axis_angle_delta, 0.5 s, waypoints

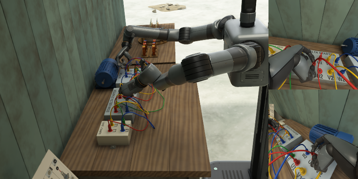R 671 -268 97, -39 51 -77, 88 46 -14, 0, tips 13 35 107, 25 55 111, 6 45 63, -14 44 55. L 614 57 97, 14 -63 -77, -91 -38 15, 0, tips 14 -34 108, 25 -56 111, 6 -46 63, -14 -43 56. Base. Camera 361 1353 814, 15 -87 -47, -99 -12 -10

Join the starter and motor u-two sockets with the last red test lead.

right position: -0.5 0.6 -0.2; rotation: 0.24 0.97 0.00 9.7; thumb: 0.6 1.2 -0.5; index: -0.1 -1.3 -0.8; middle: 0.0 0.0 0.0; ring: 0.0 0.0 0.0
left position: 0.0 -1.9 -0.3; rotation: -0.98 0.20 -0.08 3.0; thumb: 0.5 -1.4 -0.7; index: -0.1 1.4 -0.9; middle: 0.0 0.0 0.0; ring: 0.0 0.0 0.0
base: 0.0 0.0 0.0
